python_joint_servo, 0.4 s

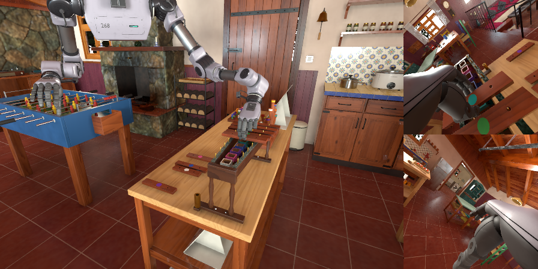R joints -43 6 139 0 -29 0, 330 -279 370, 50 -3 -87, 86 9 49, 96, tips 15 -12 123, 26 105 124, 5 106 125, -16 106 122, -40 102 103. L joints 20 27 69 58 -73 -65, 528 406 229, 2 0 -100, -64 77 -1, 29, tips 15 -25 124, 22 -69 125, 5 -69 125, -12 -43 56, -28 -40 51. Torso joints 711. Base. Camera 1233 -75 574, -86 35 -38, 38 92 -1
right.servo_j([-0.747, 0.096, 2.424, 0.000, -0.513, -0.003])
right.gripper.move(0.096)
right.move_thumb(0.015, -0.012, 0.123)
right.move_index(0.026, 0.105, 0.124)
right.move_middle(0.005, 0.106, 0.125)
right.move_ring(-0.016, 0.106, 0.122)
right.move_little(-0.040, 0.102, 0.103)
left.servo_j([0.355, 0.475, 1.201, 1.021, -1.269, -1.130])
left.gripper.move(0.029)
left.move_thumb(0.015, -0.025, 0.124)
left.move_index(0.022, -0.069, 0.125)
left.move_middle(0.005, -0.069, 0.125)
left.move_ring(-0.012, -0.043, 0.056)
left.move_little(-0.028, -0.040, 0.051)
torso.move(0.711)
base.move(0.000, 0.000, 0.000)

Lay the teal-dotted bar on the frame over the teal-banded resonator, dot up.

left.servo_j([0.362, 0.466, 1.167, 1.018, -1.253, -1.156])
left.gripper.move(0.014)
left.move_thumb(0.017, -0.042, 0.119)
left.move_index(0.021, -0.059, 0.123)
left.move_middle(0.005, -0.061, 0.123)
left.move_little(-0.027, -0.040, 0.051)
